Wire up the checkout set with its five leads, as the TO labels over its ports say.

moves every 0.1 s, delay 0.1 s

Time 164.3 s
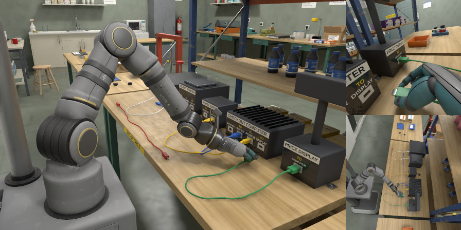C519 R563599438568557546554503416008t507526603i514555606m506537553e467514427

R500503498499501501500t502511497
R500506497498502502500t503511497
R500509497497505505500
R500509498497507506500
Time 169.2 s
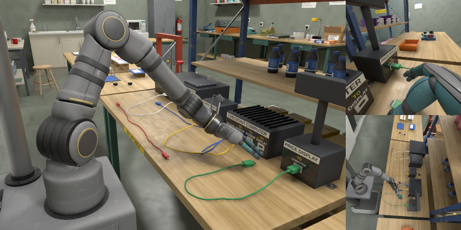C519 R560591436566567534543504410081t512489603i518589604m503589606e464507419

R500500499498501503500t500508502i500497501m500498500
R499501500496503506500t500514502i500492501m500492500
R499501500493505512500t500516501i500489501m500489500
R499501501490507516500t500512500i500488500m500489500
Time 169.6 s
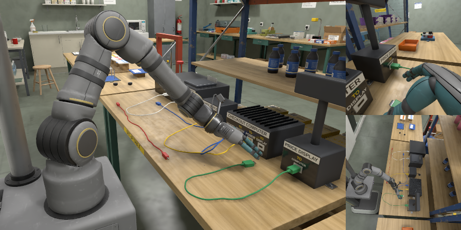C519 R560591436563571531541503409069t513501605i518581606m503583606e465507418

R500500501488508521500t500509500i500490500m500489500
R500500502487509524500t500504500i500490500m500489500
R500501502488508524500t500504500i500496500m500495500
R500501502489507522500i500496500m500495500
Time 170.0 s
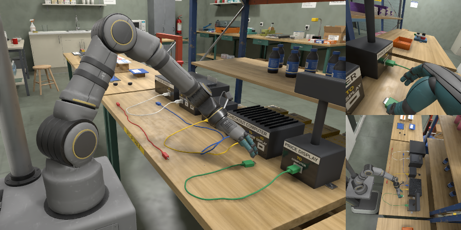C519 R559592436548586515533498405049t513509605i517570606m504570606e470509418

R500501501491506519500t501511499i500496499m500498499
R500501501493505515500t500501500i500498500m500498500
R500500501495504511500t500509499i500494499m500496499
R500500500497502508500t500496500i500501500m500499500
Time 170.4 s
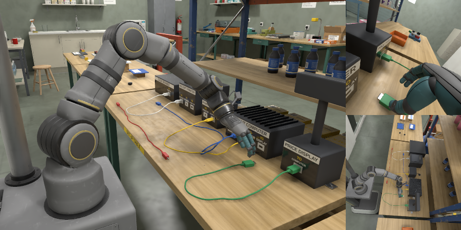C519 R559592436533594505527495404041t513514604i517567605m504568605e476513420

R500500500
Rm500502500
Rt500497500
hold
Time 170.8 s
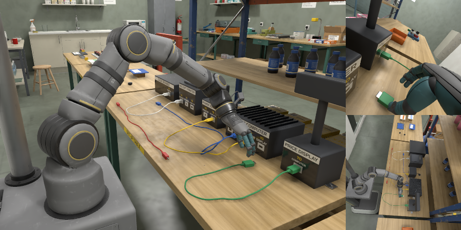C519 R558592436529596503527495404045t513511604i517568605m504568605e477514420

hold
R500507499500501500500t500505500i500495500m500495500e500504506
R500515499
R500523500t500505500
R501526500t500504500i500496500m500496500
R501525500t500504500i500496500m500496500
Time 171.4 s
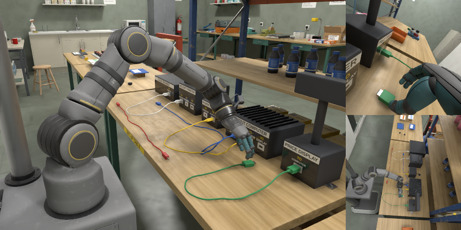C519 R558597436529596503526495404036t513515604i517563605m504564605e478516423

R501522499t500504500i500496500m500496500
R500516499t500504500i500496500m500496500
R500511499t500504500i500496500m500496500
Rt500504500i500496500m500496500
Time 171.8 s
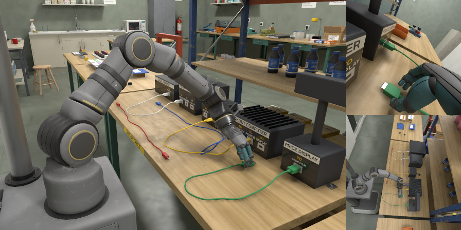C519 R558603436529596503526495404027t513520604i517558605m504559605e479519424

Rt500504500i500496500m500496500
Rt500504500i500496500m500496500
Rt500504500i500496500m500496500
R500501500t500499500i500501500m500496500
